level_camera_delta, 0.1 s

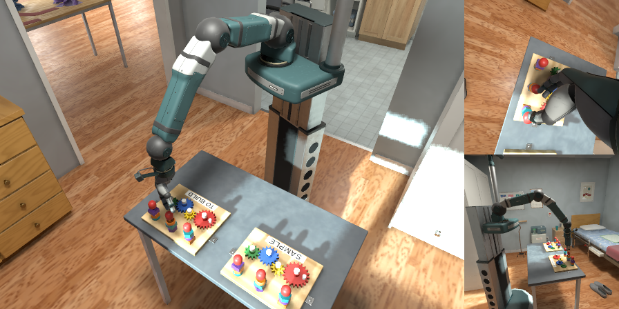R -222 858 688, 29 80 -53, -38 60 70, 46, tips 15 16 124, 22 77 125, 4 77 125. Base. Camera 1020, -1 67 74, 100 2 0

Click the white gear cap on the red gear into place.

R510506487500450500501t500500500i500500500m500500500 B500500500
